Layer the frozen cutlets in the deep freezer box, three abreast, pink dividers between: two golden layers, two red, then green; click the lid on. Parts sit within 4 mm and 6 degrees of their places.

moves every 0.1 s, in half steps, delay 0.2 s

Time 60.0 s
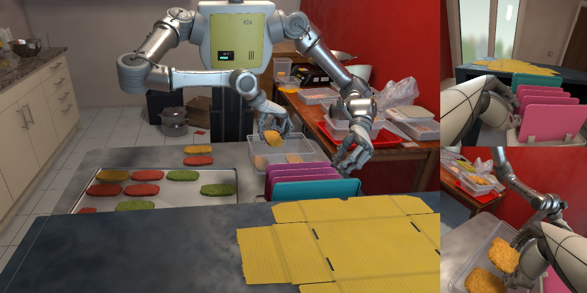C529 R545623491502600501599498510056t512513634i525585635m507586635r489545562e431567489 L586624443434568468473519594015t516465634i526434635m506434636r489457571e642610567

Rt499509499
Rt499509499
Rt499509499
R502500504t499509499 L496500502
R516510506t499509499 L486510502
R528522509498500501500t499509499i500496500 L474520501
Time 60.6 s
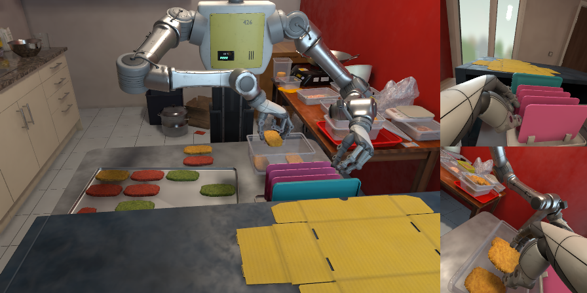C529 R545623491502600501600498510056t512514634i525585635m507586635r489545562e431567489 L586624443434568468473519594015t516465634i526434635m506434636r489457571e642610567

R531532510t498509499 L467528500
R523538507t498508499 L465530501
R511550506t498508499m500496500 L468526502
R503562505t498509499 L474520501
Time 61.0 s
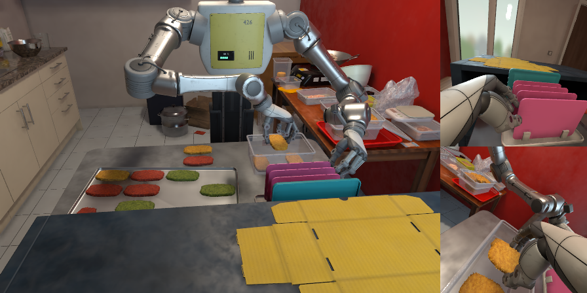C529 R550628492502600500600498510056t513514634i526586636m507586635r489545562e436570489 L582628443434568468473519594015t516465634i526434635m506434636r489457571e638613566

R497562503t498509499 L485510500
R499550503t498509499
R498536501t498509499
R498524501t498508499 L499498503
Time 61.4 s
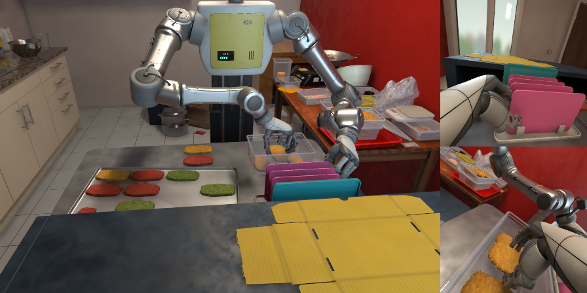C529 R551641493502600500600498510056t513514634i526586636m507586636r489545562e439579491 L577633443434568468473519594015t516465634i526434635m506434636r489457571e633617566

R496512502t498508499
R497504503t498508499
Rt498509499
Rt498508499
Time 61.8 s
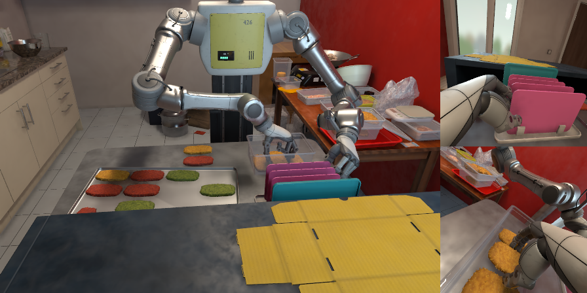C529 R551646493502600500600498510056t513514634i526586636m507586636r489545562e439582493 L578633443434568468473519594015t516465634i526434635m506434636r489457571e633617566

Rt498506499i500497499m500497499 Lt500498500i500501500m500502500
Rt499502500i500499500m500499500 L498498501502504499500t501495500i500505500m500506500
Rt500499500i500501500m500501500 L498496501504508500500t501495500
R498498501 L498496501506510499500t501495500i500505500m500506499
R498494501t500499500i500501500m500501500 L498498501507510501500t501495500i500505500m500506499
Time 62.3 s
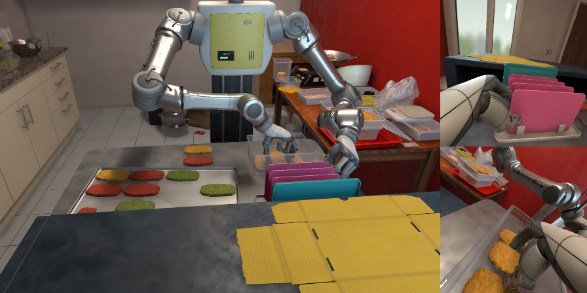C529 R551646493502600500600498510056t512513634i526586635m507586636r489545562e439583493 L578633443434568469474518595011t516463634i526435635m506437636r489457571e634617566

R498478501t500499500i500501500m500501500 L500498500507510501500t501495500i500505500m500501500
R496460502t500497500i500504500m500504500r500499503 L498496501506510499500t500499500m500501500
R489440501i500505500m500505500r500499506 L498496501504508500500t501485494i498506497m500508496r500500498
R480430500r500499506 L499494503t503471486i496513493m499515491r500500497
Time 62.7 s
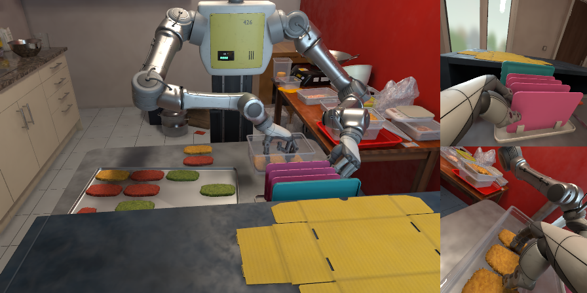C529 R552644493502600500600498510059t512512634i526587636m507587636r489545562e439582493 L578633443432569477481514597000t517458635i526441636m507441636r489457571e639610562

R478428499499500503500m500501500r500499505e483438482 L497478503502502499500t505462478i495519490m498519488r500500497
R477434497r500499504e484440483 L498458505t505464480r500500497
R481448498e490454489 L498436505t504464480m498519489r500500497
R487462500501500502500e490470493 L496424506t505464480i493517492r500500497
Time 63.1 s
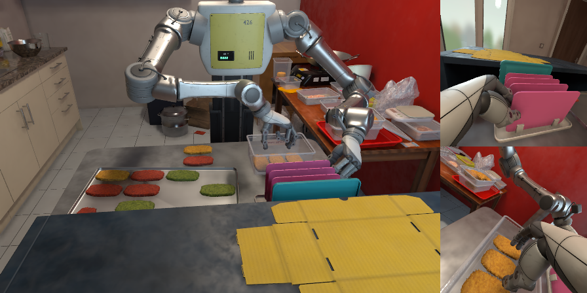C529 R549631492502600499600498510066t512510634i526592636m507592636r490544568e435573490 L578632443431570481484511598000t518455634i526442635m507442635r489457569e642606560

R492476502 L496420506t505464480r500500497
R495488503 L498428505t505464479i495519491r500499497
R496494502 L498442505t504464480i500522490m499515492r500499497
L497458503t504464480
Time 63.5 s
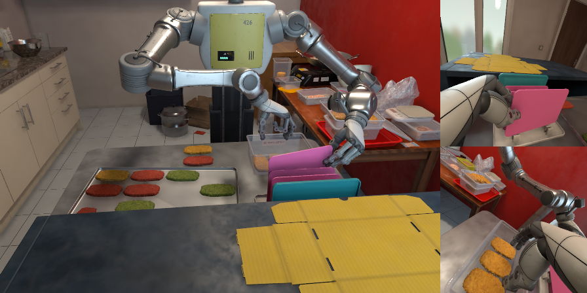C529 R546623491500600499600500510066t512509634i526592636m507592636r490543571e433566488 L578620444431570481484511598000t518455634i523441635m507444634r489457565e646601558

L497472503t504464480i495518491m499518489r500499498
L497484503t504464480
Lt504464480i497519491m499517490r500498499
Lt504464480i500522489m500514491
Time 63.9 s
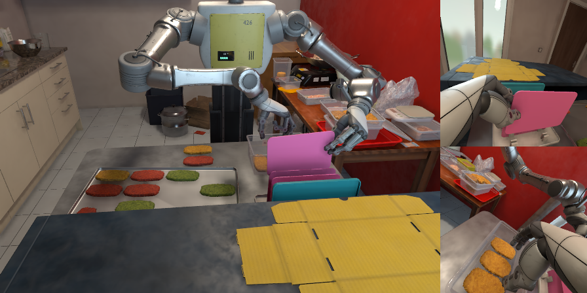C529 R546622491500600499600500510066t512509634i526592636m507592636r490543571e433565488 L578609444431570481484511598000t518455634i524442635m506443635r489455561e648597556

Lt503464480i497521490m499514492
Lt503464480i494517492m498518489
R496498502500498500500t500499501i500501500m500502500 L498494501t503464480
R486498498500492500500t499496500i500505500m500505500 L498474501t503464480i496519491
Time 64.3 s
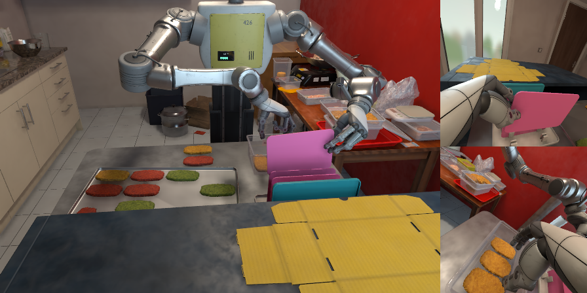C529 R546622491500600499600500510066t512509634i526592636m507592636r490543571e433565488 L577608444431570481485511598000t518455634i527443635m506443635r489453560e648596556

R471498494500484500500t499495500i500506500m500506500 L497450503t503464480i502522489m498514492
R456496491500476500500i500504500 L496434511506498499500t503464480
R445496490500470500500 L496430520517496499500t503464480i497519491m497517491
R439496497502466499500 L496450528528496498500t503464480e524436476
